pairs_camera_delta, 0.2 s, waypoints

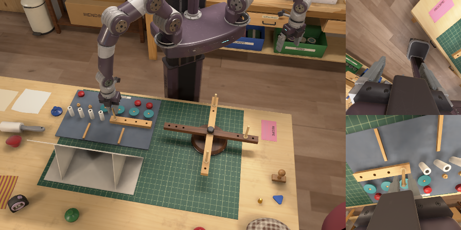R -296 -24 1572, 1 62 79, -98 -13 12, 25. L 556 -337 1539, 1 62 78, -91 33 -25, 94. Base. Camera 1311, -1 -62 -78

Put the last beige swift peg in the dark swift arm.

R: position x=+0 y=+10 z=+13 rotation rx=+0.0 ry=+0.3 rz=+0.2 | L: position x=+1 y=+0 z=+0 | base forward=+1 left=+0 turn_left=+0.0
